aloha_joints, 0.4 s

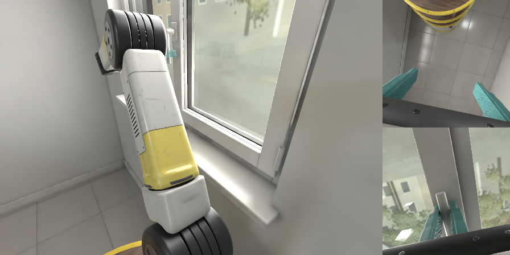R joints -1 31 -8 78 -99 89 109, 653 -488 1338, -2 -100 6, 100 -2 -2, 17. L joints -10 7 1 74 -9 101 9, 495 156 1322, 0 0 -100, 0 100 0, 110. Camera -64 -54 1429, 70 -53 -48, -60 -80 0
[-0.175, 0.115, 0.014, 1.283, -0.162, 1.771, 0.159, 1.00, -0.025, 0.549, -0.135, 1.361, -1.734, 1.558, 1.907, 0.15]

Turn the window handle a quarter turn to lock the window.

[-0.174, 0.120, 0.014, 1.278, -0.162, 1.772, 0.159, 1.00, -0.018, 0.586, -0.132, 1.301, -1.737, 1.545, 2.012, 0.00]
